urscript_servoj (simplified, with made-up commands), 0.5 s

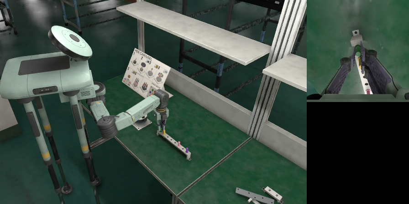R joints 91 101 -79 116 -76 95 -75, 592 -224 874, 0 0 -100, 98 20 0, 10. Torso joints 586. Base. Camera 199 -1408 2013, 22 77 -60, 96 -28 0
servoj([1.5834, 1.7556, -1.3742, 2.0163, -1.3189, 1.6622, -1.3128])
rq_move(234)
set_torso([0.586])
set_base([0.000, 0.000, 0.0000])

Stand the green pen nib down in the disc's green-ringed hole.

servoj([1.5805, 1.7871, -1.3275, 1.9889, -1.2727, 1.6959, -1.3217])
rq_move(243)
set_base([0.000, 0.000, 0.0002])
